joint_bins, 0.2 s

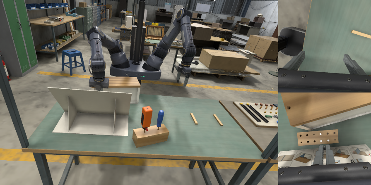R joints 10 61 20 53 -36 87 13, 583 -238 144, -26 0 -97, 0 100 0, 6. L joints -1 18 -18 108 -18 51 -83, 409 329 201, 0 0 -100, 98 19 0, 104. Torso joints 590. Base. Camera 1474 -74 682, -87 8 -49, 3 99 11

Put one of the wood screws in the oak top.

112 123 130 129 134 137 142 0 128 128 128 128 128 128 128 240 128 128 128 128
